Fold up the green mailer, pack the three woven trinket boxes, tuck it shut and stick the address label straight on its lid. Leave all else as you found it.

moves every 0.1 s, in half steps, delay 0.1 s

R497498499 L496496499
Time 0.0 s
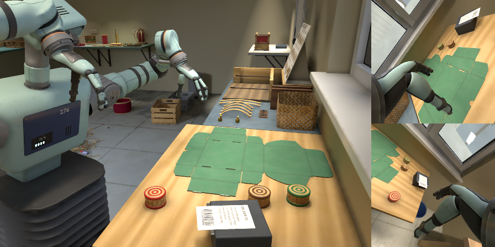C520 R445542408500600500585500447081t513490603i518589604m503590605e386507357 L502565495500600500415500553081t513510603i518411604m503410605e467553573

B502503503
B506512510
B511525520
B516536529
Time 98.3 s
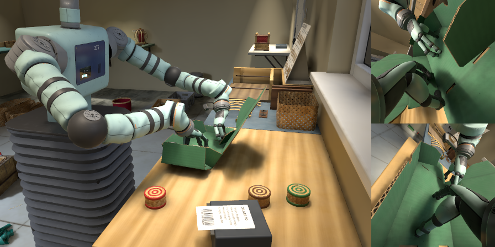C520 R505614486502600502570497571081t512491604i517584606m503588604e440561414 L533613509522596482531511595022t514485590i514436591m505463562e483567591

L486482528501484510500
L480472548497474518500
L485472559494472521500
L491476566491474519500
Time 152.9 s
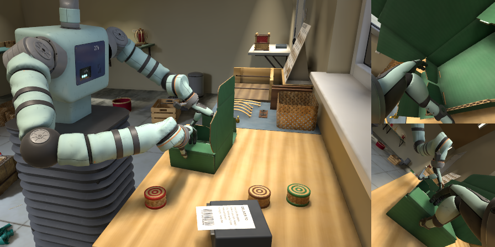C520 R500598465519589542536454581044t512507605i518562605m504565605e419567402 L516603510503600500400503505081t512529592i518391590m503392592e481573585

Ri500497500m500498500
R501502504492500502500i500497500m500498500
R501510504483502507500t500506499i500497499m500498499
R503512503478502511500t500506499i500496499m500497500
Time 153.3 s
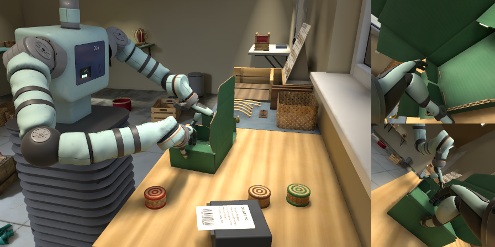C520 R500599465517591538537458583039t513510605i518561605m504563605e419566401 L516603510503600500400503505081t512529592i518391590m503392592e481573585

R504510505476500512500t500506499i500494499m500496500
R502508506474500510500
R501506504474500510500t500505500i500495500m500496500
R501506502476500512500t500507500i500495500m500496500
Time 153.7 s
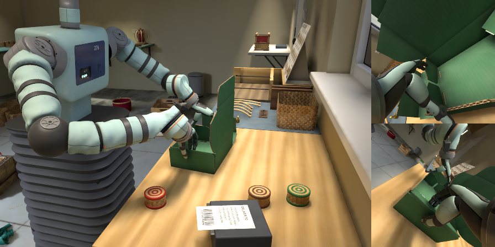C520 R500602465510597520540477589031t513514604i518557604m504559605e425560400 L516603510503600500400503505081t512528592i518391590m503392592e481573585

R501506502476500512500t500505500
R501510502475500512500i500496499
R500510500475500512500
R499508498474500510500m500498499
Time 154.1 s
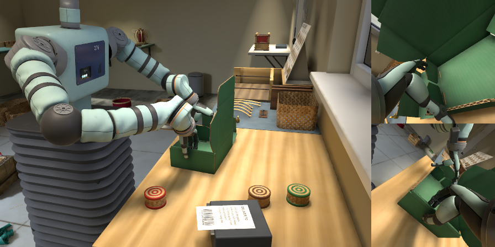C520 R500604465501600502541498591026t513518604i518555605m504557605e432554402 L516603511503600500400503505081t512528592i518391590m503392592e481573585

R499506498474500510500t500504499i500494499m500495499
R500506500478500511500t500504499
R500506500485500507500
hold
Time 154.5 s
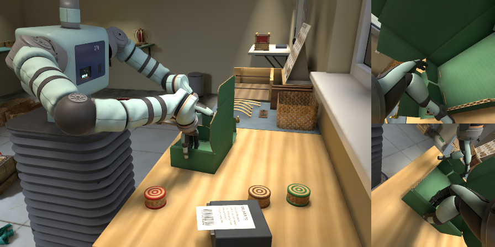C520 R500605465494599485541516590020t513522604i518553605m504555605e439549405 L516603511503600500400503505081t512528592i519391590m503392592e481573585

hold
R499498498 L499498498500500500500
hold
Lt500497502i499503503m500501501
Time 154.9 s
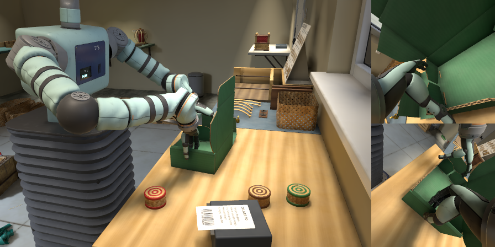C520 R501605465493598484541518590019t513521604i518552604m504554605e440548405 L517603510503600499400503505081t513528592i518392591m503392592e481573585

Rt500502500m500499500
hold
Lm500501501
R496504499498500501500 L499506503t500498502
R495510497495500504500 L499512504501498504500t500499501i500502501m500500501
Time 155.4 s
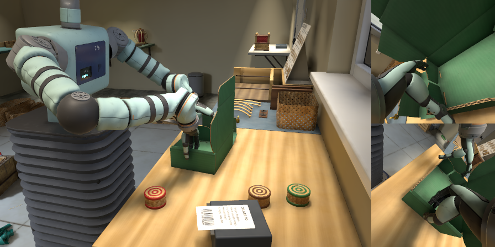C520 R501605465493598483541518589019t513522604i518552604m504554605e440548405 L517603510503600499400503505081t512528592i518392592m503393593e481573585

R496514499492500507500 L499514504502498506500i500502501
R497516499486500509500 Li499502501
R500518500484500509500i500498500 Lt500500499
R500518500483498507500
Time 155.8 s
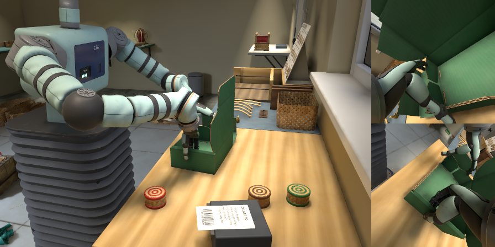C520 R500607465489596475540527588018t513522604i518551604m504554605e442547408 L516603511503600500400503505081t513528592i519390590m503392593e481573585

R499512498489500506500 Lt500499501
Lt500497502i499504503
R499506496498500501500t501504499m500498500 Lt500496503i499505504m500501500
Ri500498500
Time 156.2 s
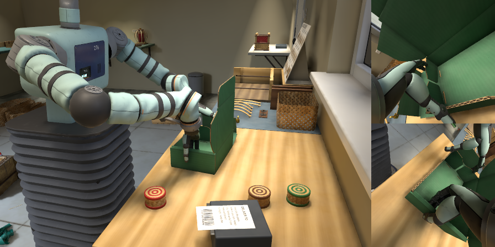C520 R500608465486594470539533586019t513521604i518551604m504554605e446546410 L516603511503600500400503505081t513529591i519390590m503392593e481573585

Rt501504499
Rt501505499i500497499m500498499
Rt501506499m500497499
Rt501507499i499496499 L501492502501500504500t500496504i499506504m500501501
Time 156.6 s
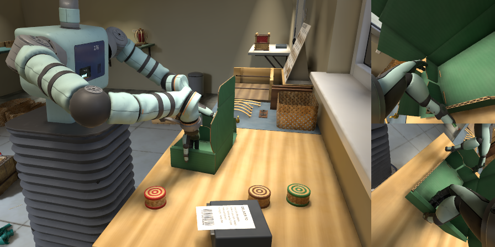C520 R500608465486594469539534586018t513522604i518551604m504554605e446546410 L516603510503600500400503505081t513528591i519390590m503393593e481573585

Rt501508498 L501458502501502504500t500496503
Rt501509498i499495499m500497499 L497438497499510503500
Rt501511497 L488448489497520499500t500497501i500502501m500502500
Ri500495498 L486464488497528497500t500502499i500501501m500502502
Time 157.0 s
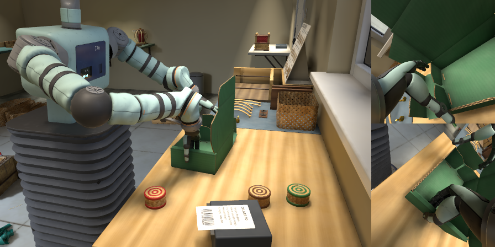C520 R500608465486594469539534586016t513522603i517550604m504553605e446546410 L516595510502600499401502511081t513525594i518396594m503394594e482571585

Rt501512497i500494498m500496499 L486478488497532497500t500497503i500506505m500507506
L486486488495532497500t500492505i500510507m500510508
Rt501516496i500490498m500493498 L486490488495530497500t500491506i500512508m500512508
Rt501517495i500489497m500492498 L485494486497530497500t500492505i500512507m500513506
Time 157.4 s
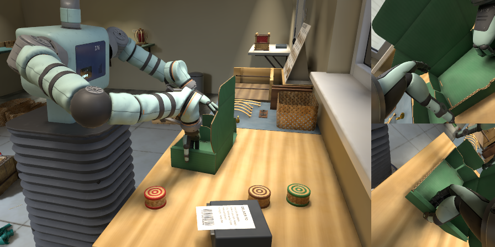C520 R500608465486594469539534586015t513523603i517549604m504552605e445546410 L513591507504600495406506534081t513520598i518403600m503402601e484568588

Rt501518494i499488496m500492497 L488496489497526497500t500495503i500513504m500513503
Rt502519494m500492497 Lt500496502i500513503m500512502
Rt502520493i499488495 Lt500492503i500512501m500511501
R498498501500500500500 L498498501500500500500t500488503i500506499m500512500
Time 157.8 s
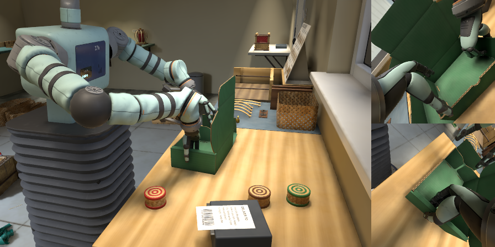C520 R500608465486594469539534586013t513524603i517548604m503551605e445546410 L512590505505600493412508547081t513513602i518420607m503417605e483567591

Rt502522492i500487495m501491496 Lt500488502i500503498m500511500
Li500505499m500512500
R498498501t502524491i499486494 L498496501t500491500i500510500m500512500
Lt500490500i500511500m500507500
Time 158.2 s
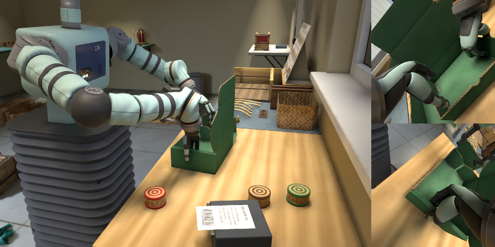C520 R500608464487594470539533586013t513524603i519548605m504551605e445546410 L512590505505600493412508547059t513500605i518427606m503431606e483567592

Rt502525490i498485493m500490495 Lt500489500i500510500m500506500
R496500501 L496496499500504500500t500490500i500505500
R496502501497500503500 L494494495497510499500t500490500i500503500
R496502501 L491494490497518497500t500493499i500507499m500504499
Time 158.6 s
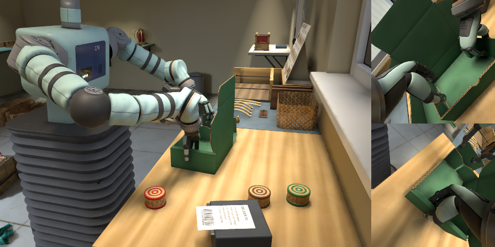C520 R500608464487594470540533586011t514525603i521548604m504550605e445546410 L511590505505600493413508549037t513488605i518438606m503439606e483567592

R496502501496498501500 L486496490497526497500t501482496i500514496m500507497
L486496488495530497500t500498500i500499500m500499500
L486496488494530495500i500495501m500497501
R496502501499500503500 L488496487494530495500
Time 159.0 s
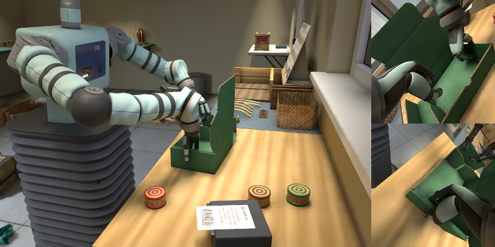C520 R500608464487594469539534586011t514525603i521547604m504550604e445546410 L509589502506599488425512565022t513477604i518444604m503442604e483566594

L488496487497532497500
L486496488497532497500i500499500
L486496488495532497500
L486496488495532497500
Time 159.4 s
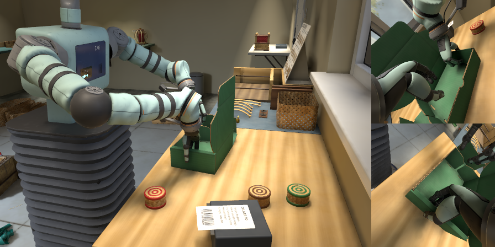C520 R500608464486594469539534585011t514525603i521547604m504550604e445546410 L506589499506599484443516580030t513482605i518440605m503439605e483565597

Rt502524490i495485493m500492496 L486496488495530497500
L488496487495530497500
L488496487497532497500
L487496485495532497500
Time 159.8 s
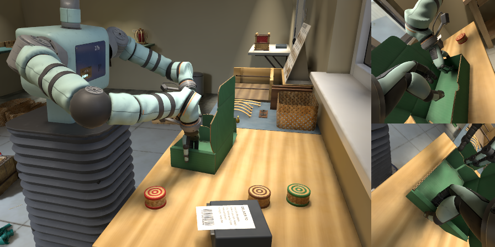C520 R500608465486594469539534586011t513525603i514547604m503550604e445546410 L503588496504598480464520591030t513482605i518440605m503439605e484563598

L487496485494530495500
L486498483494530495500
L486500481495530497500
L485500480493530498500
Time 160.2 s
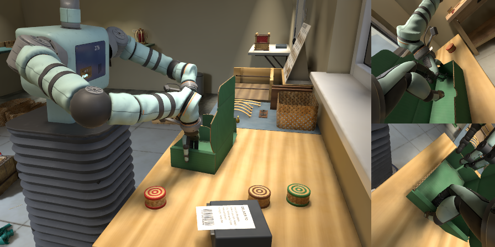C520 R500608465486594469539534586011t512525603i514547604m503550604e445546410 L500588492502597475487525596030t513482605i518440605m503439605e486561597

L482502476491532499500
L481506473491532499500
L480508464489530499500
L480514458485528500500
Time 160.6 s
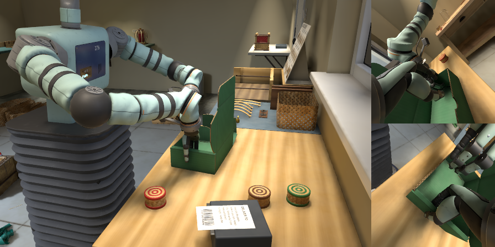C520 R500608465486594469539534586010t512525603i514547604m503550604e445546410 L497590486496595469510531595030t513482605i518440605m503439605e487561592

L479518454486526502500
L480520458488520502500
L483524466492512501500
L490518480
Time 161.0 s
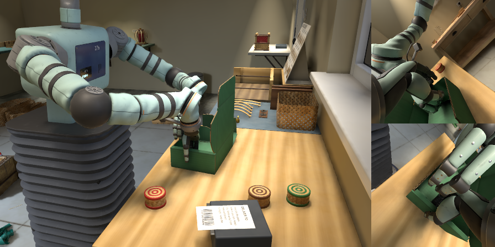C520 R500608465486594469539534586010t512525603i514547604m503550604e445546410 L492594476489592462526540588030t513482605i518440605m503439605e485567583

Rt502523491 L496506493
L498498501500500500500
hold
hold
L501504502
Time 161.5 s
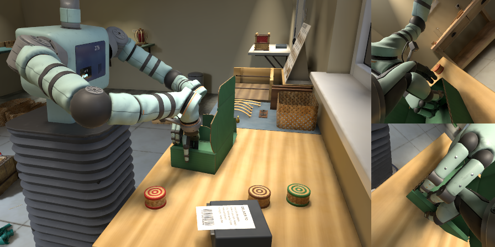C520 R500608465486594469539534586010t512525603i514547604m503550604e445546410 L491596474488591461527541587030t513482605i518440605m503439605e484569580

L501512502500502500500
L499514503
L499512503
L499512503
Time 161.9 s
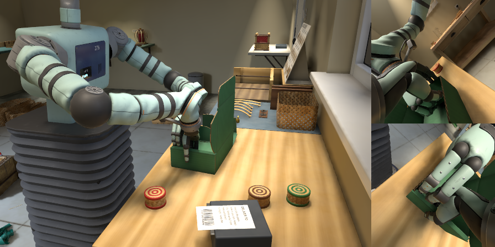C520 R500608465486594469539534586010t512526603i514547604m503550604e445546410 L491598474488591461528541587030t513482605i518439605m503439605e484570579

L498516501
L499520498
L499524498i500502500
L497524499
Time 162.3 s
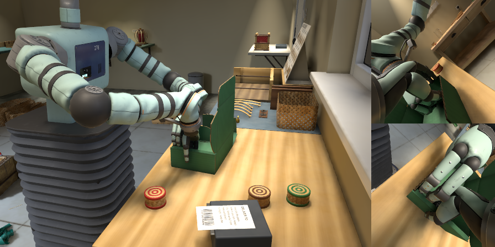C520 R500609464486594469539535585008t511526603i514546604m504548603e445546410 L492599474487591460527542586031t513482605i518438605m503439605e483571580

Rt503524490i502484493m500493498 Li500504501
hold
Li501505501
Ri500487494 L497522497505500496500i500506501
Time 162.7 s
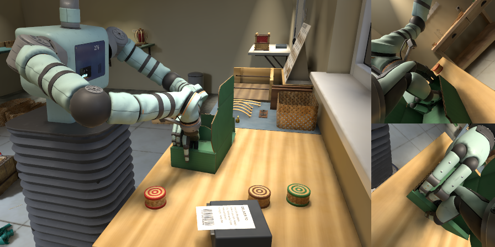C520 R500609465486594468539535585006t511527603i517544604m503546604e446546410 L492599475487590459527543586032t513482605i518437605m503439605e482572580

hold
L496522495i500507500
Rt502519494i500490496m500495498
Rt502515496i500493497m500497499
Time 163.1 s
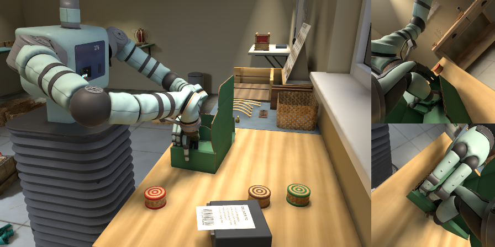C520 R500609465486594468539535585006t512527603i517544604m503546604e445546410 L492599475487590458527544586031t513482605i518437606m503439605e482572580

Rt501512497i500494498m500498499 Li500507500
Rt501510498i500496498 Li500507499
Rt501508498m501498499
Rt501507498i500496498m500499499
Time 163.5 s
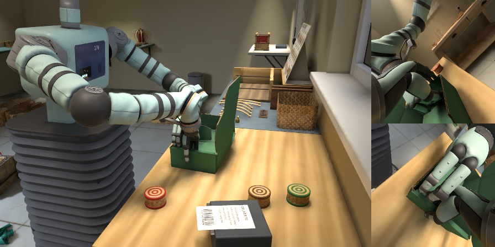C520 R500609464486594469539535585008t512526603i518545605m503547604e445546410 L492599474487590458527544586031t513482605i518438606m503439605e482572580

Rt501506499i499497499m500499500 Li500507499
hold
hold
Rt501509497i500495498 Li500508499
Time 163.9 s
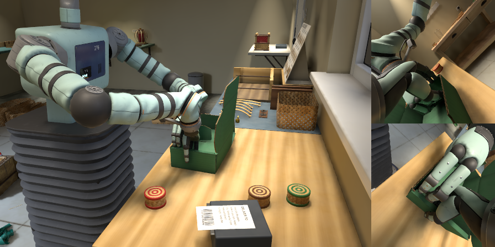C520 R500609465486594468539535585009t512525604i518546605m503547605e446546410 L492599474487590458527544586031t513482605i518438605m503439605e482572580

Rt503518494i499490496m501495498
Rt504525489i499485492m501492496
hold
Rt504525489i500483492m500491495
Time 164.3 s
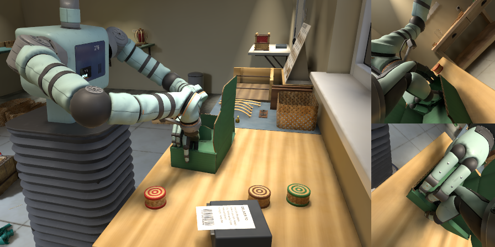C520 R500609464486594468539535585006t512527603i516545604m504547605e446546410 L492599474487590459527543586030t513482605i518439605m503439605e482572580

Rm500491496
hold
Rt504525490
Rt503519493i501487494m501493497
Rt501507498i501496498m500498499 Li500508500
Rt500499500i499501500m500501500
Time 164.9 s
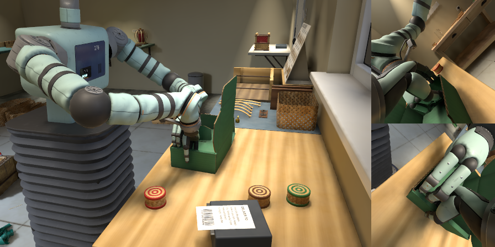C520 R500609465486594469539534586006t512527603i518544605m503547605e445547410 L492599474487590459527543586030t513482605i518439605m503439605e482572580

Ri498501500m500502500
Rt500499500i499502500m500503500
Rt500499500i499502500m500503500
Rt500496500i499507500m500507500
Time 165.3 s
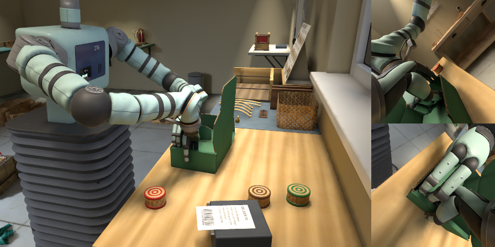C520 R500609465486594468539535585012t511524603i516547605m503549605e446546410 L492599474487590458527544586031t513482605i518439606m503439605e482572580

Rt501496500i500509500m500507500
Rt501496501i501508501 Li500509498
Rt502497501i502505501 Li500510498
hold
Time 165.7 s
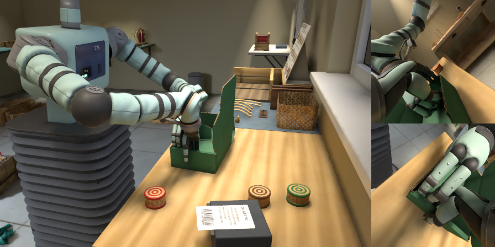C520 R500609465486594468539535585024t512519604i516555605m503556605e446546410 L492599474487590459527544586031t513482605i518438606m503439605e482572580

Li500511498
Rt500501500
Rt500502500 Li500512498
Rt500503500
Rt500504500
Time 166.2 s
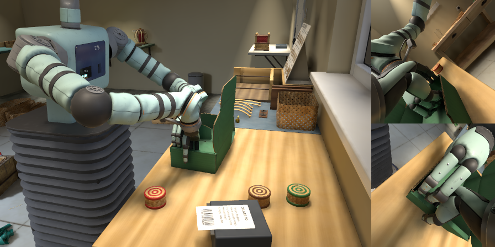C520 R500609465486594468539535585026t513518604i517556605m503556605e446546410 L492599474487590458527544586031t513482605i518438605m503439605e482572580

Li499512498
R499498496
hold
hold
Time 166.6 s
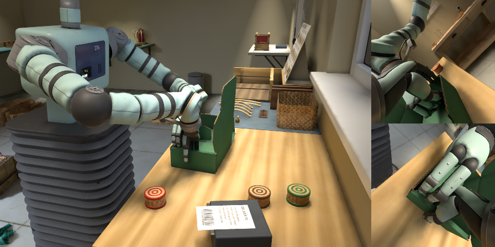C520 R500609465486594468539535585022t513522604i517557605m503556605e446546410 L492599474487590458527544586031t513482605i518439605m503439605e482572580

R499500498
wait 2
Rt500494500i500506500m500506501 L509484516t500505500i500506499m500495500
Rt500488500i500512500m500512501 L524452535508498498500t500511500i500499500m500489500
Rt500487500i500513500m500513500 L533434552508494498500t500516500i501482501m500485500
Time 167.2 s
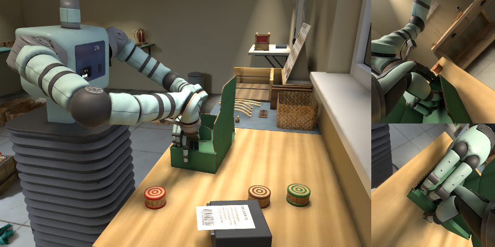C520 R500609464486594468539535585024t513521604i518558606m503557605e445547410 L493598476487591460527542586029t513483605i517445605m503438605e483571581

R496488501 L539442571508492498500t500518500i500476501m500483500
R495454504 L543456583506488498500t500517499i500475500m500482500
R497418503 L546470586506484498500t500514498i500482498m500486499
R499404504502504499500 L544484587508480499500
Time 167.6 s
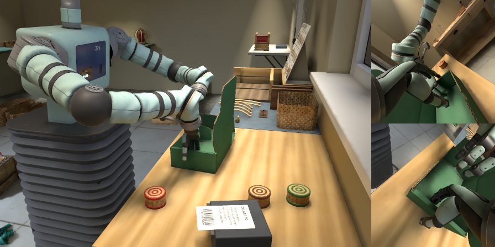C520 R500605464486594468539535585048t513509604i518570606m503570605e446544409 L502587490491593463522538590071t512503605i518421606m503418606e486561594

R502410508503510497500 L543494589511476501500
R504438511506520494500 L543498589511474501500
R504464518512530490500 L543496589508474499500
R504480520513532488500 L545496589508474499500
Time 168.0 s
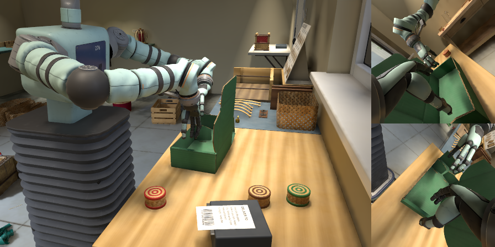C520 R500587466486595472547531583049t513508604i518570606m503570605e446534407 L512585510497595469505531595081t512511603i518411604m503410605e483555610

R504488520513532488500 L547498582510476499500
R504492518513534488500 L560506557508480499500
R504494518513534488500 L568514529504486501500
R504496520513534488500 L545510509502492499500
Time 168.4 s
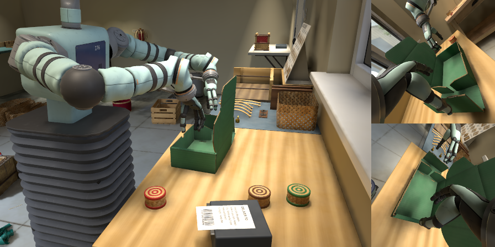C520 R502584471490598485569518570049t513508604i518571606m503570605e444534405 L524585527503597474488526596081t512511603i518411604m503410605e478550619

R504496520512534486500 L515502500
R502500520512532486500
R502512518511530488500
R500538513508522491500
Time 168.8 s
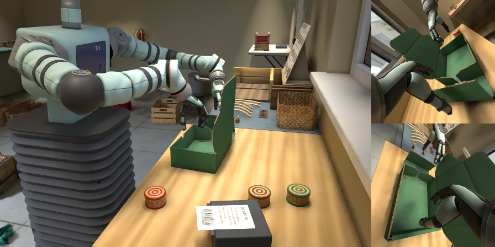C520 R504584476497600496586505551049t513508604i518571606m503570605e443537404 L530587529504597475485525596081t512511603i518411604m503410605e480551617

R500562506505512494500
R499572503501506497500
R497574499
R497574499
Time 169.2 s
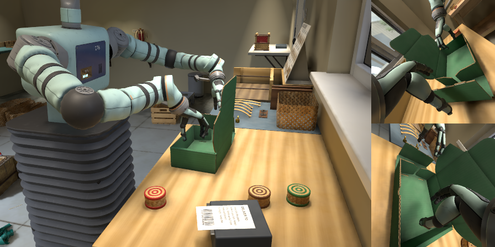C520 R504596478501600500591499541049t513508604i518571606m503570605e441547406 L530587529504597475485525596081t512511603i518411604m503410605e480551617

R496568499
R496540499
hold
R497498499
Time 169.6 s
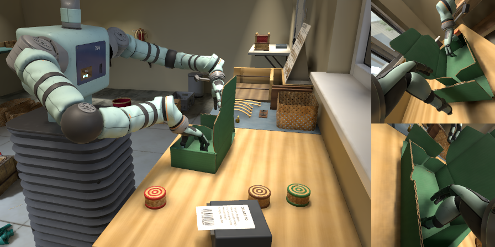C520 R504610478501600500591499541049t513508604i518571606m503570605e439555408 L530587529504597475485525596081t512511603i518411604m503410605e480551617

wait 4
R498496501
hold
hold
hold
R497508499502500499500
R499518498
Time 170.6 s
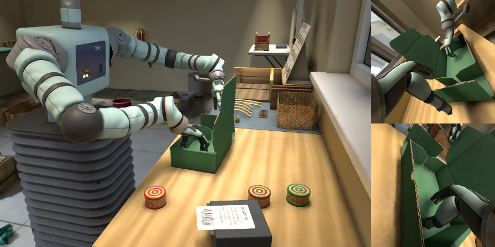C520 R504610478501600500591499541049t513508604i518571606m503570605e439555408 L530587529504597475485525596081t512511603i518411604m503410605e480551617

R499522498502498499500
R499520498 L501498496
R497514499 L523504486502500499500
L547510477502498499500
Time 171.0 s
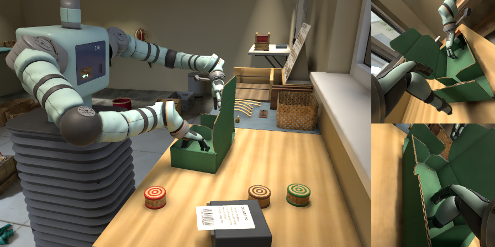C520 R504614478501600501591498541050t513508604i518571606m503570605e438557409 L530587529504597475485525596081t512511603i518411604m503410605e480551617

L555514474502498499500
L553516477
Rm501501501 L548516480m500500501
L541516483
